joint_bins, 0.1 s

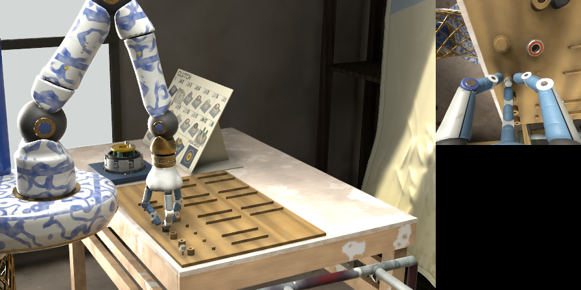R joints -8 25 -12 142 19 14 2, 344 -19 37, 0 -1 -100, 91 -41 1, 21, tips 0 -19 147, 16 9 146, -16 9 146. Torso joints 532. Base. Camera 144 -1590 708, 20 94 -29, 98 -21 1

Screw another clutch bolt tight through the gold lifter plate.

128 128 128 128 128 128 128 37 128 129 128 127 128 128 129 128 128 128 128 128 128
